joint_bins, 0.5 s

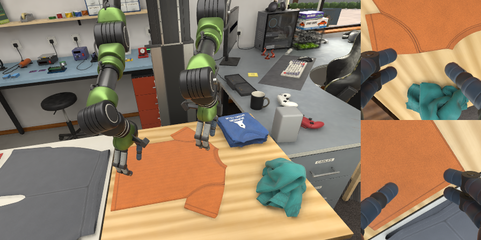R joints 5 39 36 18 -111 29, 611 -234 145, 0 0 -100, 84 -54 0, 52, tips 0 -35 146, 12 34 147, -12 34 147. L joints -22 49 29 -10 -116 -16, 613 22 202, 0 0 -100, -80 60 0, 55, tips 0 37 146, 12 -35 147, -12 -35 147. Torso joints 816. Base. Camera 1134 -121 632, -83 9 -55, 15 99 -7

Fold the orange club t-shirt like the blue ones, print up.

137 117 150 158 139 181 53 128 138 125 128 121 126 128 121 126 121 118 148 88 137 61 56 128 118 126 128 135 127 128 135 127 128 128 128 128
